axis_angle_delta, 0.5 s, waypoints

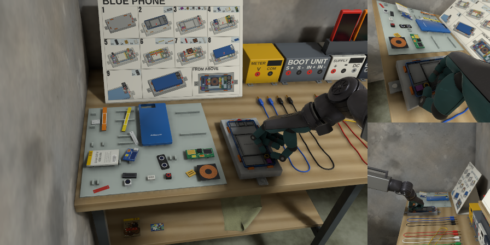R 394 -531 26, 8 25 -96, 93 -37 -1, 0, tips 18 34 104, 18 62 104, 6 36 85, -9 31 78, -18 32 69. Base. Camera 487 56 588, 15 -74 -65, -97 -25 6

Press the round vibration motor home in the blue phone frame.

position: -1.0 0.2 0.6; rotation: -0.59 0.80 0.07 12.8; gripper: 0.0; thumb: 0.0 0.0 0.0; index: 0.0 0.0 0.0; middle: 0.0 0.0 0.2; ring: 0.0 0.0 0.0; little: 0.0 0.0 0.2
base: 0.0 0.0 0.0
